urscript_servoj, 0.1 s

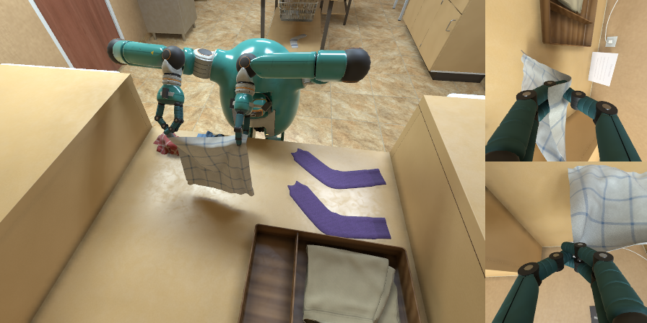R joints 113 87 -64 132 79 -83 -17, 476 -219 316, 70 0 -71, -1 100 0, 0, tips 0 1 141, 12 1 144, -12 0 144. L joints 131 50 -80 118 -104 88 98, 481 24 311, 71 0 -70, 70 0 71, 0, tips 0 3 142, 12 -4 144, -12 -5 145. Torso joints 459. Base. Camera 1015 179 878, -62 -17 -77, -21 98 -5
servoj([1.9643, 1.5147, -1.1156, 2.2981, 1.3786, -1.4532, -0.2892]) # right
rq_move(255) # right
set_thumb([0.000, 0.001, 0.141]) # right
set_index([0.012, 0.001, 0.144]) # right
set_middle([-0.012, 0.000, 0.144]) # right
servoj([2.2932, 0.8777, -1.3988, 2.0577, -1.8125, 1.5429, 1.7027]) # left
rq_move(255) # left
set_thumb([0.000, 0.003, 0.142]) # left
set_index([0.012, -0.004, 0.144]) # left
set_middle([-0.012, -0.005, 0.145]) # left
set_torso([0.459])
set_base([0.000, 0.000, 0.0000])

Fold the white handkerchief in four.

servoj([1.9338, 1.5629, -1.1146, 2.3417, 1.3702, -1.4237, -0.2877]) # right
set_thumb([0.000, 0.014, 0.133]) # right
set_index([0.012, -0.011, 0.138]) # right
set_middle([-0.012, -0.010, 0.138]) # right
servoj([2.2870, 0.8419, -1.4048, 2.0731, -1.8270, 1.5528, 1.7507]) # left
set_thumb([0.000, -0.010, 0.134]) # left
set_index([0.012, 0.008, 0.138]) # left
set_middle([-0.012, 0.008, 0.138]) # left
